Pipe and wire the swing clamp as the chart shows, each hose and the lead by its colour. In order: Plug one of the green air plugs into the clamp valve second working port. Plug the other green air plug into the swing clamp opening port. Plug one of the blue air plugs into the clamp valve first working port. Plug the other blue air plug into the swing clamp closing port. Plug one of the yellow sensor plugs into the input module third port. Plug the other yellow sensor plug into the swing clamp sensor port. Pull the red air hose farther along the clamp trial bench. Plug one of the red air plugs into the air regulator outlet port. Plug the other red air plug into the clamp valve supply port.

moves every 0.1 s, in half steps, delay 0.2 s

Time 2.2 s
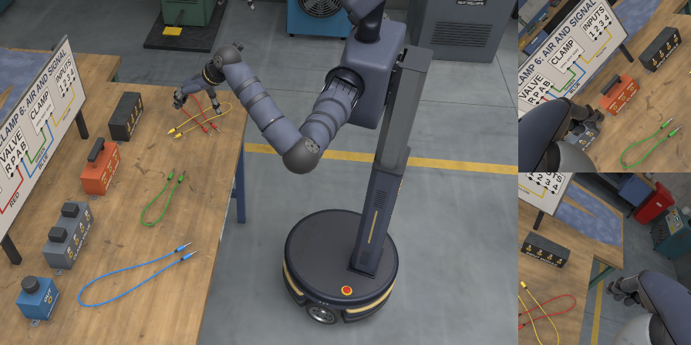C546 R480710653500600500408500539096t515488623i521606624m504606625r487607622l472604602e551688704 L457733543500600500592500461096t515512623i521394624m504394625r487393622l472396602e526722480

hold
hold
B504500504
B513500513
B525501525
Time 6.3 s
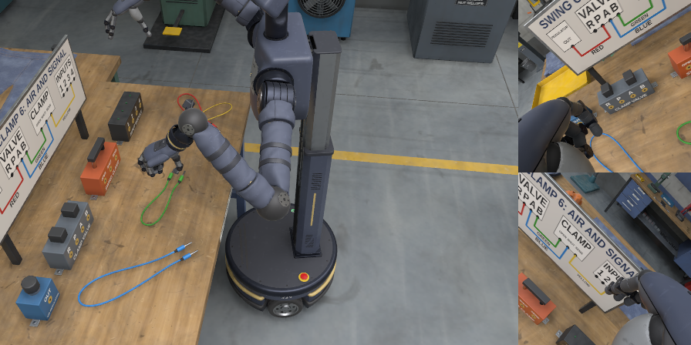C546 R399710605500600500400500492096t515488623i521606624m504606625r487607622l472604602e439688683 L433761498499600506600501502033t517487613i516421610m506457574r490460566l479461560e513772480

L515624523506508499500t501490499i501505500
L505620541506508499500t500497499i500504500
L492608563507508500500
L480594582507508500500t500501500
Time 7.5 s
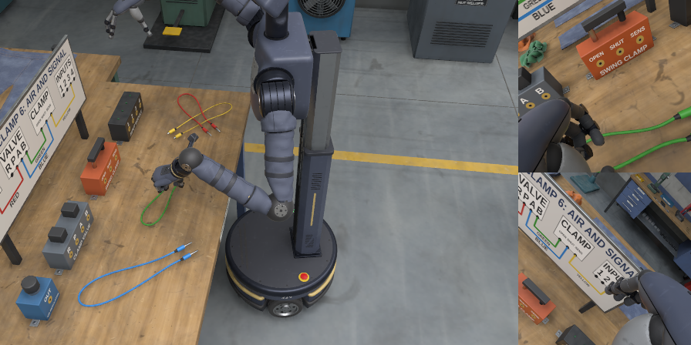C546 R399710605500600500400500492096t515488623i521606624m504606625r487607622l472604602e439688683 L422818547504598520599500484012t517473606i518435607m506457573r490460565l479461559e511808513

L484544567504504501500
L493534544504504501500
L498518520
hold
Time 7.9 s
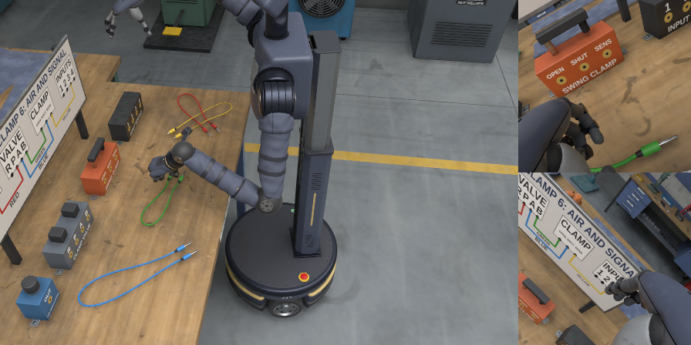C546 R399710605500600500400500492096t515488623i521606624m504606625r487607622l472604602e439688683 L417827565505597523598500479014t517473607i517432608m506457575r490460566l479461559e507812523

hold
L500500500
L500502503498500499500t500499499
L502512511497500493500t501497499i501503499m500500499r500500499l500500499
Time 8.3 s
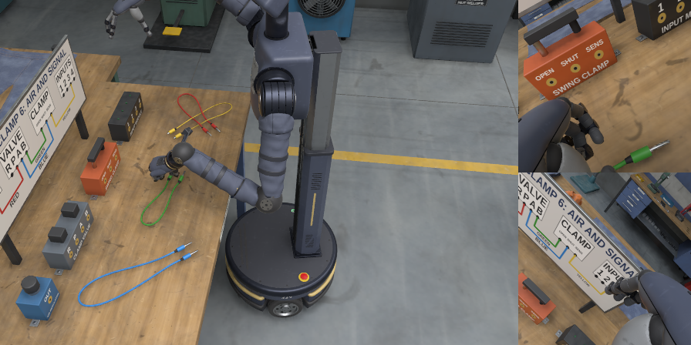C546 R399710605500600500400500492096t515488623i521606624m504606625r487607622l472604602e439688683 L417829567505597524598500479014t517473607i517432608m506457575r490460566l479461559e507812523

L504524522496502485500t501500500i500500501m500499500r499500500l501500500
L502536531495504479500t500498499i500502499m500500499r500500499
L501542533495504479500t500496499i500504499m500500497r500500497l500500498
L501536523497502488500t500500501i500501500m500500501r500500501l500500501
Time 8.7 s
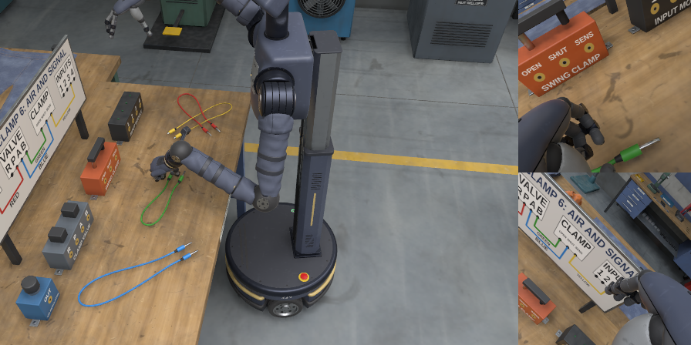C546 R399710605500600500400500492096t515488623i521606624m504606625r487607622l472604602e439688683 L418834571516597521597489477012t518472606i517433608m506456574r490460566l479461559e503813526

L503528510499500494500t500501501m500500501r500500501l500500501
L503520502498500499500
L501516498
L500510500
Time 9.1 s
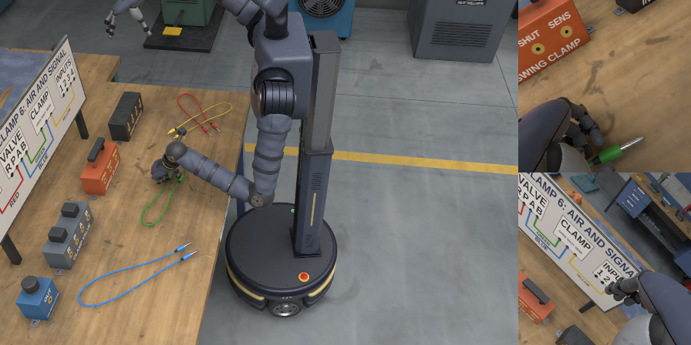C546 R399710605500600500400500492096t515488623i521606624m504606625r487607622l472604602e439688683 L418841574522596519596483477011t517472607i517434608m506457574r490460566l479461560e501813528

hold
hold
hold
L501502498
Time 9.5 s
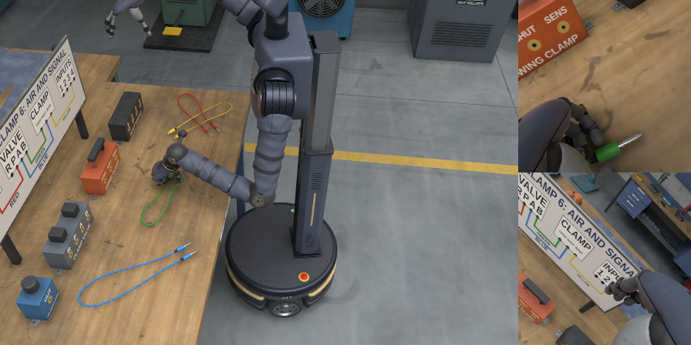C546 R399710605500600500400500492096t515488623i521606624m504606625r487607622l472604602e439688683 L418842574522596519596483477011t517472607i517434608m506457574r490460566l479461560e502813528

L500504500
L500504500
hold
hold
